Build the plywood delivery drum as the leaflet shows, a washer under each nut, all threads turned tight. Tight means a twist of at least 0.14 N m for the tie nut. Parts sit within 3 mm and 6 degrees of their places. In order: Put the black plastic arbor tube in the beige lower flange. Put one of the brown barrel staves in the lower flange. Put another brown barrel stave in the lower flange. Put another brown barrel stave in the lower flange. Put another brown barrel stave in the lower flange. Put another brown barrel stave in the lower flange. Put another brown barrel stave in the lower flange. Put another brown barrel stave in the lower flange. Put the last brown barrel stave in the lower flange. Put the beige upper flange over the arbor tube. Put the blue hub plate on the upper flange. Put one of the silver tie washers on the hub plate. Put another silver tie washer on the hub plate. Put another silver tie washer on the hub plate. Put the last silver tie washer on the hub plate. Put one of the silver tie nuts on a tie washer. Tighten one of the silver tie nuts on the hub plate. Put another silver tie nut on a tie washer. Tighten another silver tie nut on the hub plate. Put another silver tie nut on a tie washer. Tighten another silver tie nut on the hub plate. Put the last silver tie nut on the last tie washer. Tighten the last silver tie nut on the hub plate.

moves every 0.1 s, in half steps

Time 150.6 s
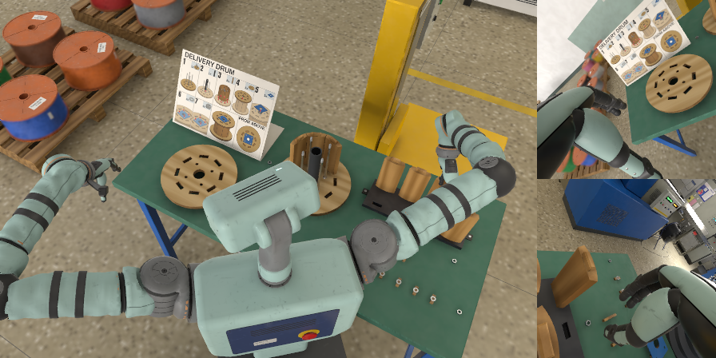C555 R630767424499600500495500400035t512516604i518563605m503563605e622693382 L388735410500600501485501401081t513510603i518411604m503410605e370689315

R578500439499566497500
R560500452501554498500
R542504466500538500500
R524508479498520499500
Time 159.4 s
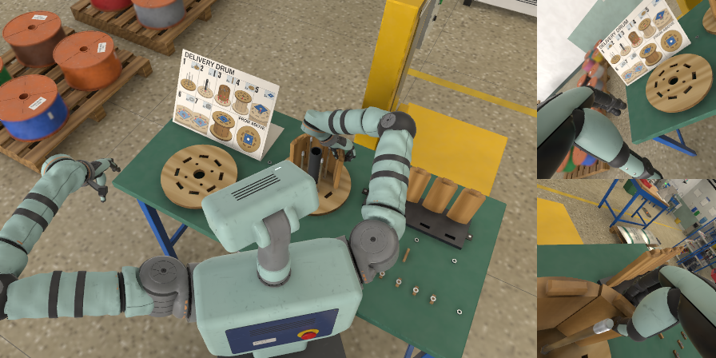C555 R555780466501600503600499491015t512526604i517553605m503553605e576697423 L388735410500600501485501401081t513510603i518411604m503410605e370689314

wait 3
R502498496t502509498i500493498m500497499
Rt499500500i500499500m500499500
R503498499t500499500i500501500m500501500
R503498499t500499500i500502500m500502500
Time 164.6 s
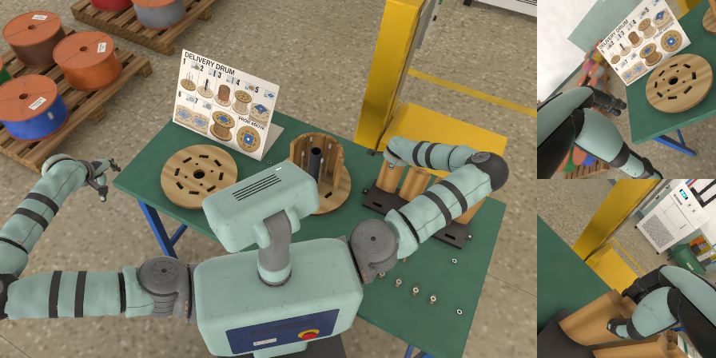C555 R598780461500600500549500587018t513523605i518554606m503554606e619693388 L388735410500600501485501401081t513510603i518411604m503410605e370689315

Rt502516495i499490497m500495498
R500496496t502521493i499486496m500492498
R499490497
R501482498
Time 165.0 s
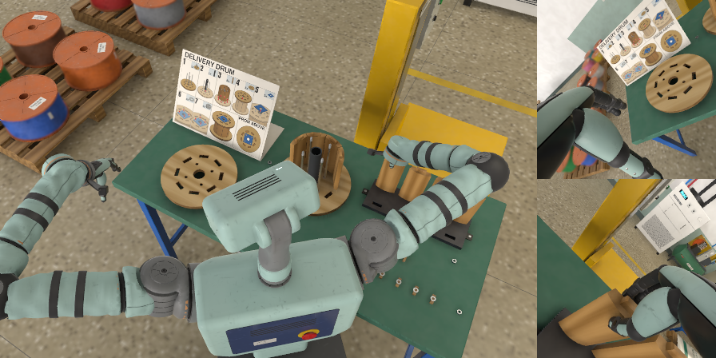C555 R598779461500600500549500587015t513526604i517553605m503553605e619693388 L388735410500600501485501401081t513510603i518411604m503410605e370689315

R501476498
R499474497
R499476497
R501482498
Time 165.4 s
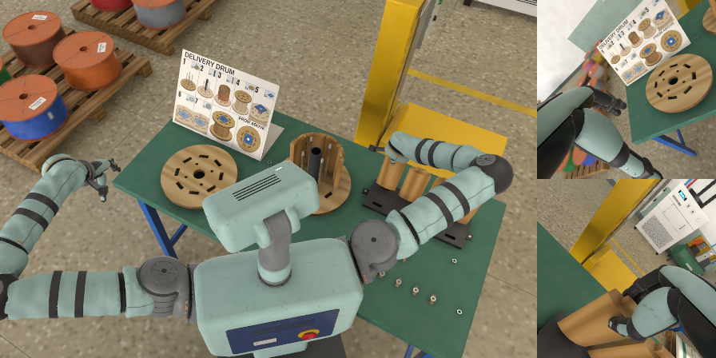C555 R598775461500600500549500587015t513526604i517553605m503554605e620692386 L388735410500600501485501401081t513510603i518411604m503410605e370689315

hold
hold
R499496497
hold
R496496495
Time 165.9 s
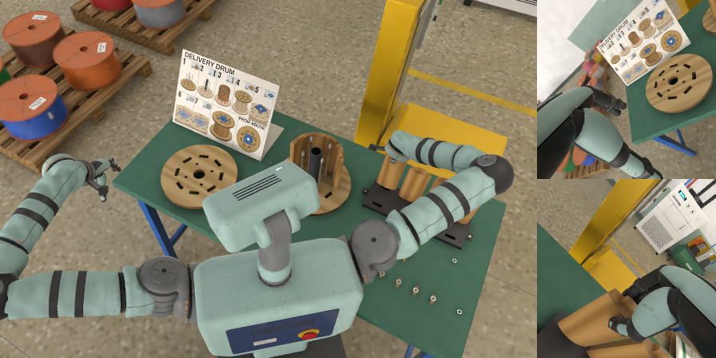C555 R598774461500600500549500587015t513526604i517553605m503554605e620692385 L388735410500600501485501401081t513510603i518411604m503410605e370689315

R477496488500508500500
R453496478500514500500t501518493
R434496471500516500500
R423496467500518500500
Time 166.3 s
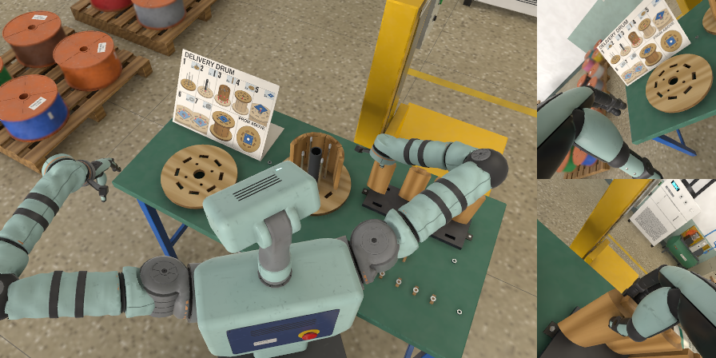C555 R587774456500600500558500581015t513526604i517553605m503554605e618691389 L388735410500600501485501401081t513510603i518411604m503410605e370689315

R419498465500520500500
R417498464500522500500
R418496467500522500500
R418496467497522501500
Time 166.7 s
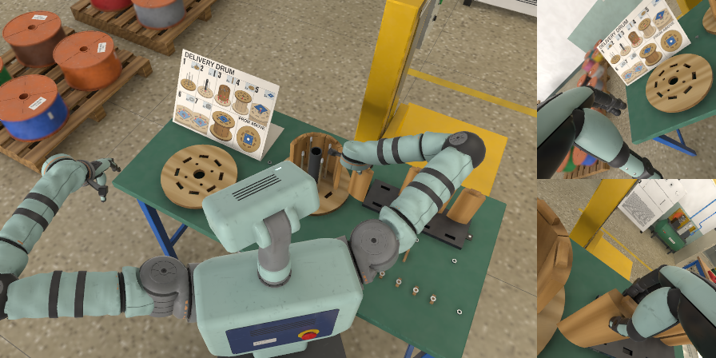C555 R568774449500600501571499570015t513526604i517553605m503554605e608690401 L388735410500600501485500401081t513510603i518411604m503410605e370689315

R416498471497522501500
R417498473500522500500
R415496477500524500500
R416496479500526500500
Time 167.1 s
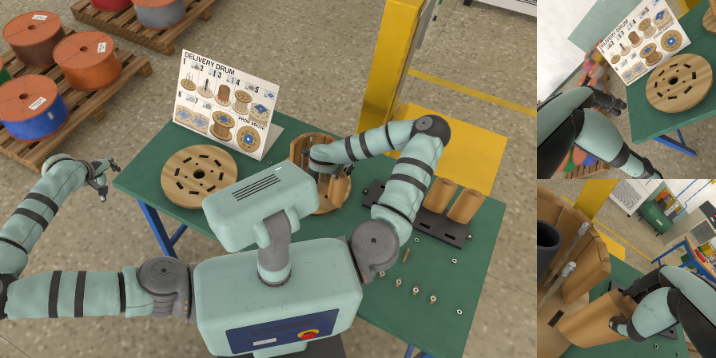C555 R549774444500600500583499556015t512526604i517553605m503554605e592690414 L388735410500600501485500401081t513510603i518411604m503410605e370689315

R415498486499526502500t501517494m501493497
R417498491499526502500
R423498501500526500500
R430496509500526500500
